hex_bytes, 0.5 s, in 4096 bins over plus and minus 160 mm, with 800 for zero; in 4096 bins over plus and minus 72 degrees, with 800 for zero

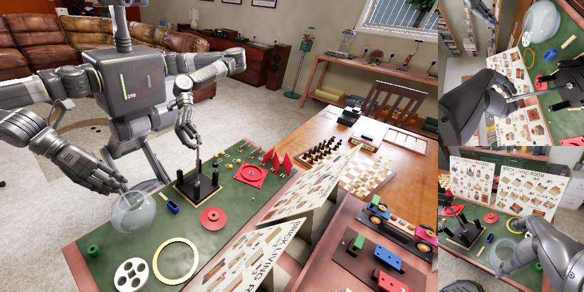R -286 436 434, 34 84 42, 78 0 -63, 96, tips 15 -12 123, 21 106 124, 4 106 125, -13 107 122, -28 104 102. L -51 439 600, 63 71 -31, 45 0 90, 15, tips 15 -32 124, 24 -62 125, 7 -62 125, -10 -40 66, -21 -40 59. Base. Camera 680, 4 59 80, 100 -7 0

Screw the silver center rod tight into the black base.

8008008008008008000008008008008008008008008008008008008008008008007FA7F480266A7FD671D80800800800800800800800800800800800800800800800800800800
